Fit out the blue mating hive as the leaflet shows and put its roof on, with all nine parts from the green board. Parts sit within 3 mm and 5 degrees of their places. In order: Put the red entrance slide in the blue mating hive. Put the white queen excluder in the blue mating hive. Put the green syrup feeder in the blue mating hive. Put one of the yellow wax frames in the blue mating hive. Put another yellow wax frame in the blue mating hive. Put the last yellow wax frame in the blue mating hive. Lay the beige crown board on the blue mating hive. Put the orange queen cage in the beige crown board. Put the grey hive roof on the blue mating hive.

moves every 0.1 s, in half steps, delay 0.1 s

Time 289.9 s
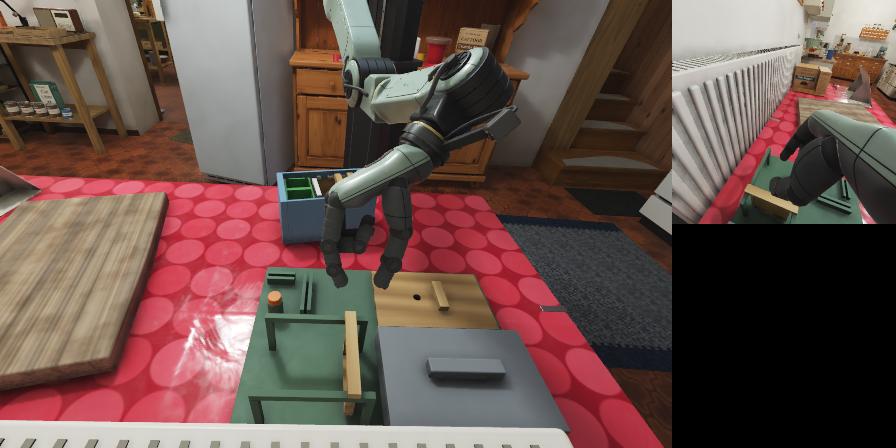C537 R513571320500588453400500500017t519531649i521581650m508552590r486548580e522540432

R500540500e502538498
R500542500e502538498
R500542500e500538498
R500540500e500538498
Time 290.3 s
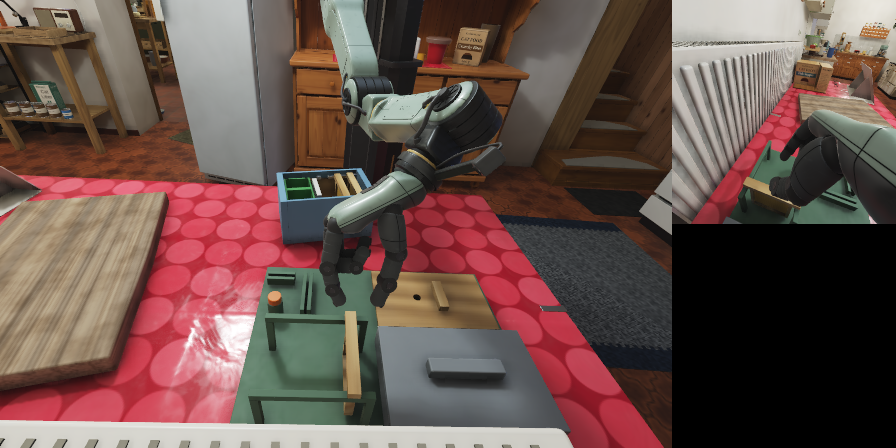C537 R513580320500588453400500500017t519531649i521581650m508552590r486548580e522549432

R500542500e500538498
R500540502e502538498
R500532502e502536498
R500520500e501526496
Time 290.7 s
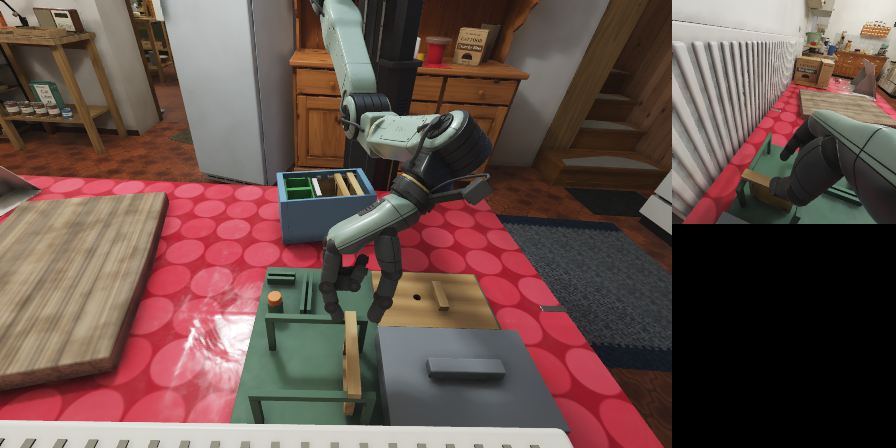C537 R513588320500588453400500500017t519531649i521581650m508552590r486548580e522558432

R500510500
hold
hold
hold
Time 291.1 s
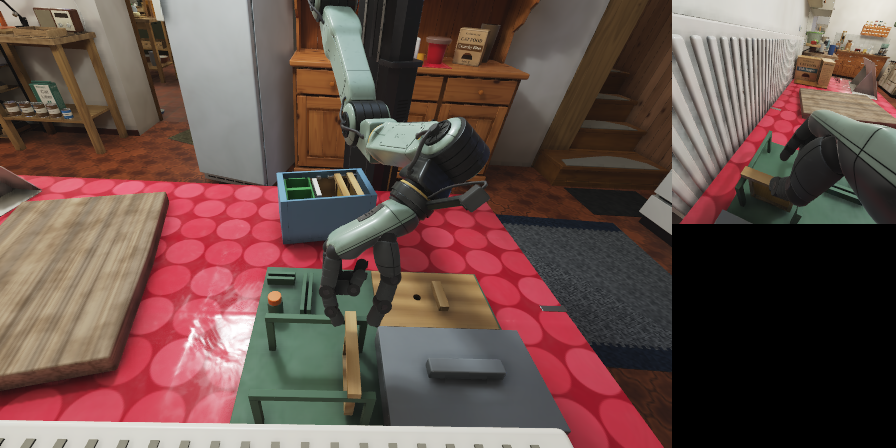C537 R513589320500588453400500500017t519531649i521581650m508552590r486548580e522562432

hold
R499516496
R499528494
R499534494
R499534494
